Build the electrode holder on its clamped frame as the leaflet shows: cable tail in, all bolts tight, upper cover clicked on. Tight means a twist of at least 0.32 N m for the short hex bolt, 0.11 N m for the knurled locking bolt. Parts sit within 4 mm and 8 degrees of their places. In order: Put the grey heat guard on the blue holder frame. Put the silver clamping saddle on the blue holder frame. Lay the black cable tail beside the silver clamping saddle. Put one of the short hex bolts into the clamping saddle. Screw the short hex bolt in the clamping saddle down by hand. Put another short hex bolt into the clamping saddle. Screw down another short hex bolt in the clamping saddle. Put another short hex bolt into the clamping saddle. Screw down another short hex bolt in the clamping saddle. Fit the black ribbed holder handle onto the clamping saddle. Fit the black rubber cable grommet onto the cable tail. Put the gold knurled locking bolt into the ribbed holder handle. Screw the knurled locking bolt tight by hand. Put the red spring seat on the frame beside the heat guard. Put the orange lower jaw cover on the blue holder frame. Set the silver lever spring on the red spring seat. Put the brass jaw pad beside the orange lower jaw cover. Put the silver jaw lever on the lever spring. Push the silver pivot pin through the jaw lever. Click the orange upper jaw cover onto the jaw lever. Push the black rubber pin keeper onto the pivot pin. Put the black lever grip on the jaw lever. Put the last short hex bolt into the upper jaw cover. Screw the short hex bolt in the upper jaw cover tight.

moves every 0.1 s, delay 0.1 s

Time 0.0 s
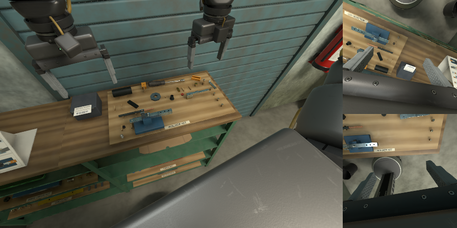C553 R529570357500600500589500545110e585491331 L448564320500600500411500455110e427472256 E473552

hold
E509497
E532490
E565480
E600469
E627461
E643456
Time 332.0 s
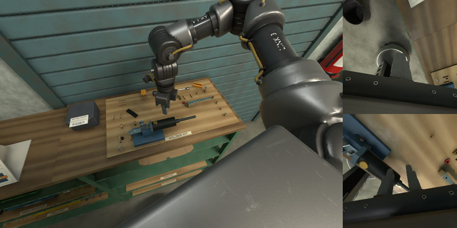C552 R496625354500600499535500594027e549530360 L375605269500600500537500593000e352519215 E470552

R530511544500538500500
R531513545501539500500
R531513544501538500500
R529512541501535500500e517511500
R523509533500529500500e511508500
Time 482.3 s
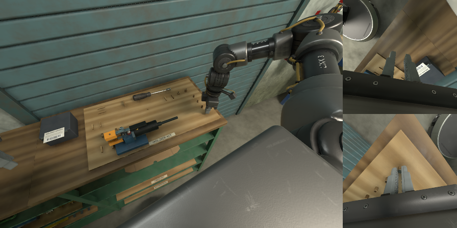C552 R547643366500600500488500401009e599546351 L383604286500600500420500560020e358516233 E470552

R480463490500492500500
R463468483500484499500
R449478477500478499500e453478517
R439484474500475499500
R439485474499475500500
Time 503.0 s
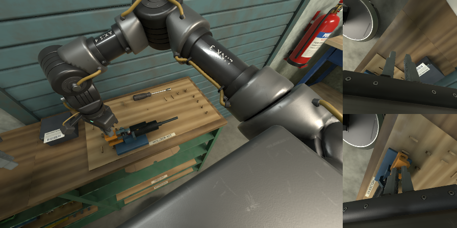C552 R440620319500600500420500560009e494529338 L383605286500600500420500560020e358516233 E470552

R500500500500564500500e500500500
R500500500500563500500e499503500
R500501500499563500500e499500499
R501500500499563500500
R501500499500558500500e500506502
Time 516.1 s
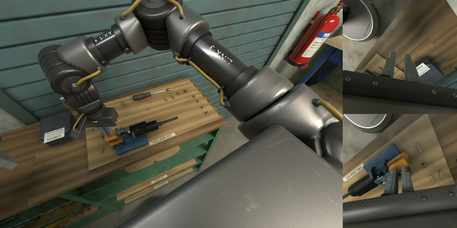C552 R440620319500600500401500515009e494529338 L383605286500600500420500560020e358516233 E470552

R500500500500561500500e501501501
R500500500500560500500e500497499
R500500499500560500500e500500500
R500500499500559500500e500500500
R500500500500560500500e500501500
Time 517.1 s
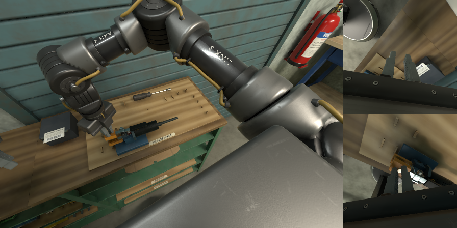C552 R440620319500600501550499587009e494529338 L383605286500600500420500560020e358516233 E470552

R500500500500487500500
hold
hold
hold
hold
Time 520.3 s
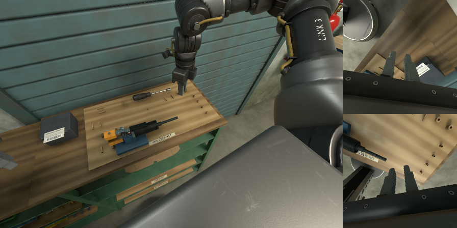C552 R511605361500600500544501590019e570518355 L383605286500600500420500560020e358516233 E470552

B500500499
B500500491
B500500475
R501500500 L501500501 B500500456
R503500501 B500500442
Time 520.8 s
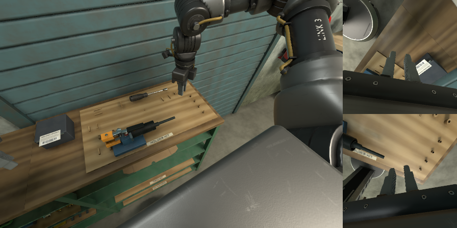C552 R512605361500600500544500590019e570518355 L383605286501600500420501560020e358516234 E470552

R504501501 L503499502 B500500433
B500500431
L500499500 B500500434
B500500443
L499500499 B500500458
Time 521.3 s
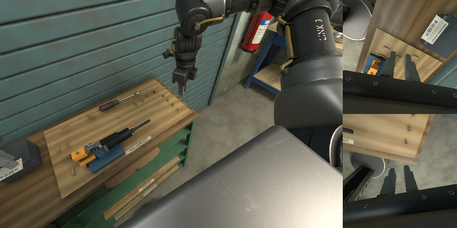C552 R512606361500600500544501590019e567518356 L383604286500600500420500560020e357516231 E470552

B500500476
R498499500 L499501498
R497499499
L498500498
hold
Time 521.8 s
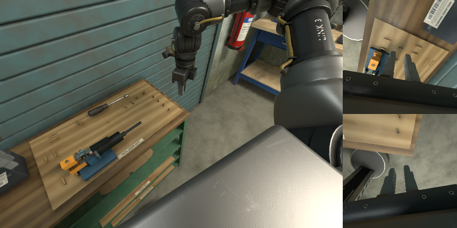C552 R512605361500600500544500590019e570518355 L383605286500600500420501560020e358516234 E470552

hold
hold
L500500500
hold
hold
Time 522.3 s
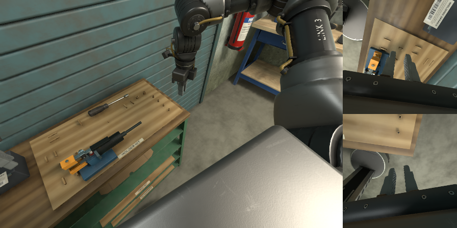C552 R511605361500600500544500590019e570518355 L383604286500600500420500560020e358516233 E470552

hold
L501502506502507500500
L502505513503515499500
L503508521505525498500
L504510527507532498521
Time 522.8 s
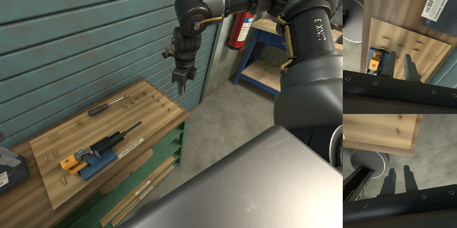C552 R511605361500600500544500590019e569518355 L383606289501600502428499570020e358517234 E470552

L505512530509536498500
L506512531509537498500e501509511
L506512531509538497500e502508512
L505511531509537497500
L505512531510537498500
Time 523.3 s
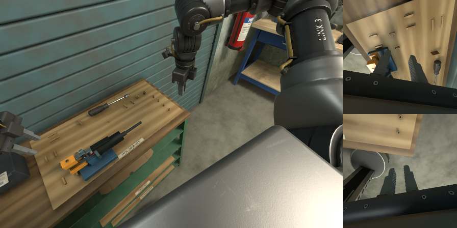C552 R511605361500600500544500590019e570518355 L386612304511599513483489598041e358522240 E470552

L505512531511537500500
L505512530512537501500
L506511531513536502500
L505511531514535503500e505508514
L505511531515535504500e505507513
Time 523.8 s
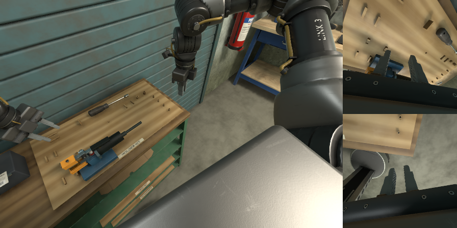C552 R511605361500600500544500590019e570518355 L389618320521595521543472586041e360528248 E470552

L505511530516535504500e506508514
L506511530516535503500
L505511530516535503500
L505511531517535504500e506519516
L505511531518534506500e507521517
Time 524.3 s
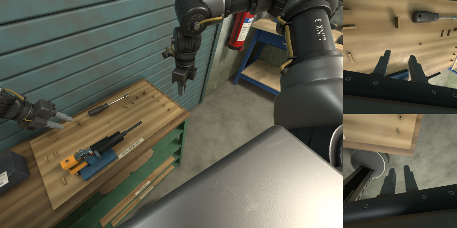C552 R511605361500600500544500590019e570518355 L392623335532590530584459535041e363532256 E470552

L505511530519532507500
L505511531520532508500
L505511530521531509500e507520513
L505511531522531509500
L505511530521530508500
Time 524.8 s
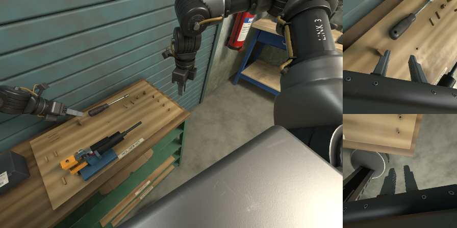C552 R511605361500600500544500590019e570518355 L394630352541582539590472466041e368544265 E470552

L505511530521530508500
L505511528520528508500e516525518
L504508522516523507500e514522515
L503505515512516505500
L501502508507508503500
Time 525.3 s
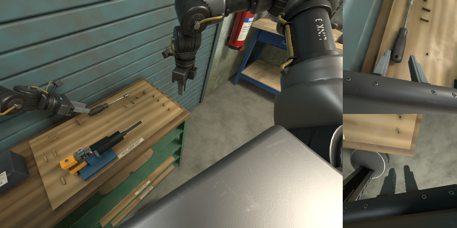C552 R511604361500600500544500590019e570517354 L397633364550575543567498426041e376553273 E470552

L500500502503503501500
hold
hold
hold
hold
L506508504500499500500
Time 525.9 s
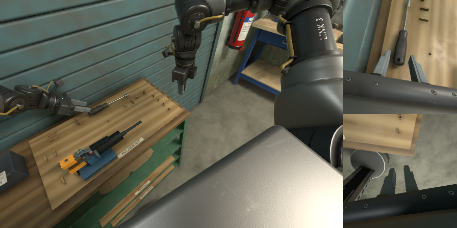C552 R511604361500600500544500590019e570517355 L397633365550575544565500424041e376554274 E470552

L512516507
L517523511499499499500
L515522512
L513518510
L508511506
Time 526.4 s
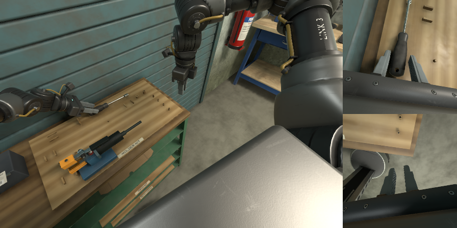C552 R511604361500600500544500590019e570517354 L403642369550575543566499425041e383562279 E470552

L503505503
hold
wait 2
L500499500500500500460
hold
hold
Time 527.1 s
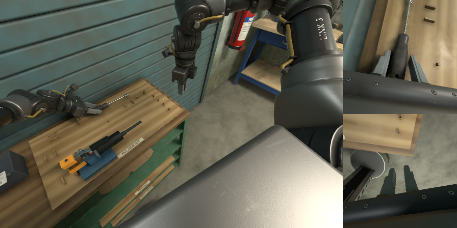C552 R511604361500600500544500590019e570517355 L404644370550575544566499425041e385564280 E470552

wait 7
L500500499
hold
hold
L500491499
L500481499
L502471496501500500500
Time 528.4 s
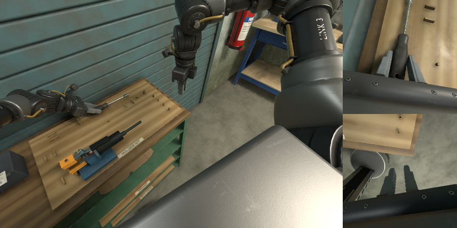C552 R511604361500600500544500590019e570517355 L404642370550575544566499425033e383561279 E470552

L506469490
L512471478
L518475470
L517482471
L512487478
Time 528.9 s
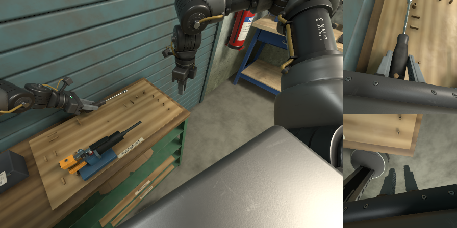C552 R511604361500600500544500590019e570517355 L409629361550575544567500425033e373547270 E470552

L506494489
L503497497
hold
hold
hold
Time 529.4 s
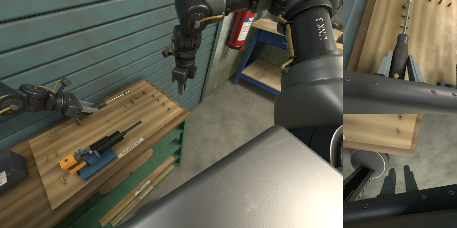C552 R511604361500600500544500590019e570517355 L412626357550575544566500425033e371545268 E470552

B500500504
B500500517
B500500535
R497500499 L497500498 B500500552
B500500564
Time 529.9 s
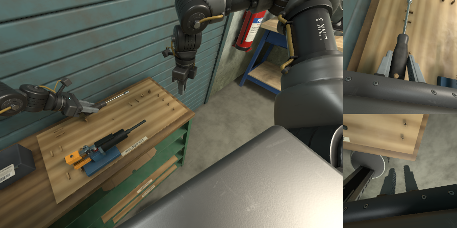C552 R511604361499600500544501590019e572517353 L411626357550575544566500425033e372545271 E470552

B500500569
L499499499 B500500569
R501499500 L501499499 B500500563
B500500551
L502499500 B500500533
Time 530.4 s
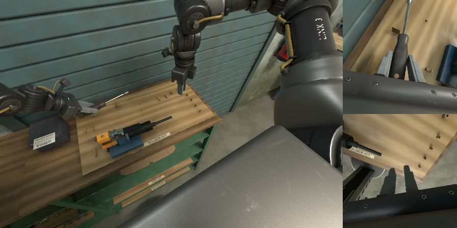C552 R511604361500600500544500590019e572517354 L411626357550574544566499425033e372545271 E470552

R502500500 L502499501 B500500515
R504500500 L504499502
hold
hold
hold
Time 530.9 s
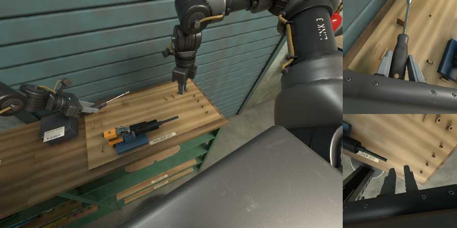C552 R511604361500600500544500590019e569517354 L412626357550575544566500425033e371545268 E470552

R498500499
hold
hold
hold
L503494497496495497500
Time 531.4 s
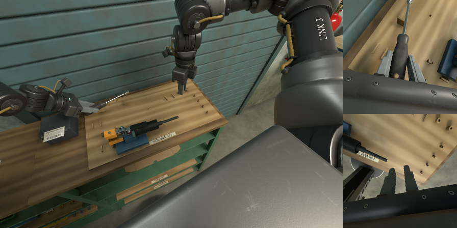C552 R511604361500600500544500590019e570517355 L412626357550575544566500425033e371545268 E470552

L505489493492489493500
L508481488487482488500
L511476484483477484500
L513472483480475482500
L514472483480475482500
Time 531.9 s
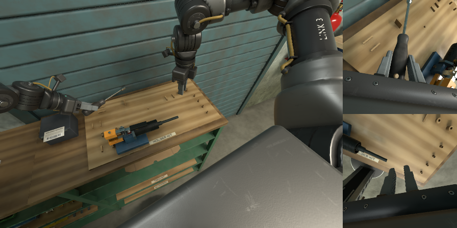C552 R511604361500600500544500590019e570517355 L415618352551575543581474448033e368542265 E470552

L514472484479474482500
L513473484479473482500
L513473483479474483500
L513473483479474483500
L514471483478474483500e495490490
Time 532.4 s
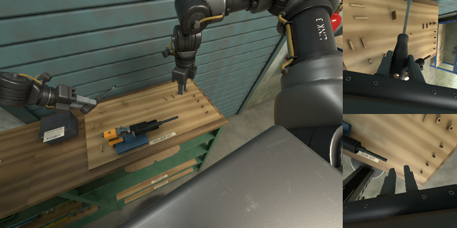C552 R511604361500600500544500590019e570517355 L422605344554574540580440503033e364539258 E470552

L514472483478474483500e495491490
L514472483478474483500e496490490
L513473483477473483500e495494490
L513472483477473483500
L513472483478474484500
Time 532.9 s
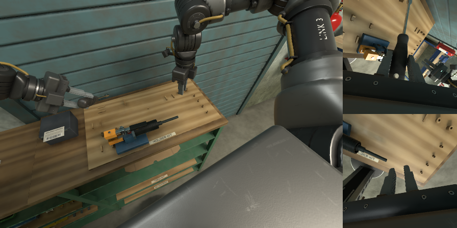C552 R511604361500600500544500590019e570517355 L428591336557573537546434559033e361535253 E470552

L513473483478475484500
L513472483477475484500
L514472483476474485500
L514472484476474485500
L514472483476474485500
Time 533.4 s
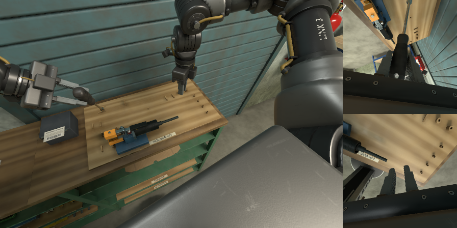C552 R511604361500600500544500590019e570517355 L435578327560572535496459591033e360532249 E470552

L513474483476475485500e499492494
L511482485479478487500e499494495
L509493488483482489500e498500496
L506506493490489493500
L503514497496495497500
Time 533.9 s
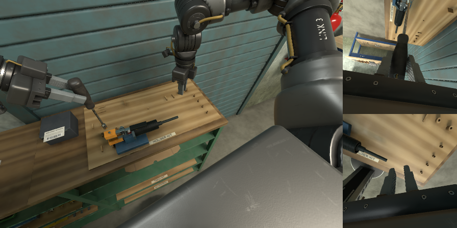C552 R511604361500600500544500590019e570517355 L441569320563570533456498590033e359529247 E470552

L501512500499499499500
hold
L500500500
hold
hold
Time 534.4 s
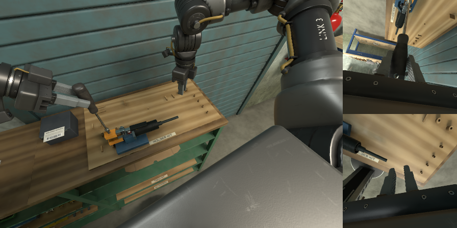C552 R511604361500600500544500590019e570517355 L441573320564570533454500589033e358532247 E470552

L500500500
L499502501501501500500
L499503502501501499500
L500503501
L500502500500501500500
L500502499500502500500
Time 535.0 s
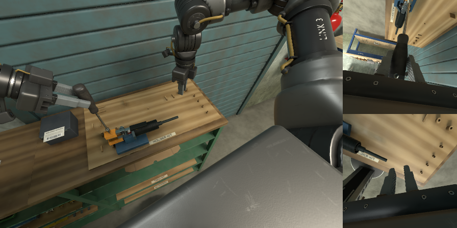C552 R511604361500600500544500590019e570517355 L441574320564569533455500589033e358534247 E470552

L500501500500503500500
L501502500500504500500
L500502500500504500500
L500502500500505500500
hold
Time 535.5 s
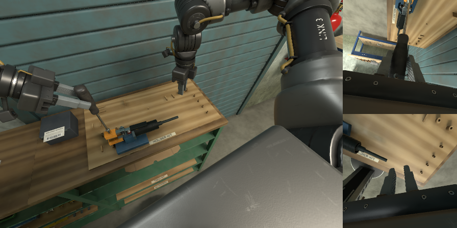C552 R511604361500600500544500590019e570517355 L441575320566569529460500592033e359534248 E470552

L500500500500502500500
hold
hold
L500500499500501500500
L500500499500504500500
L500501500500508500500
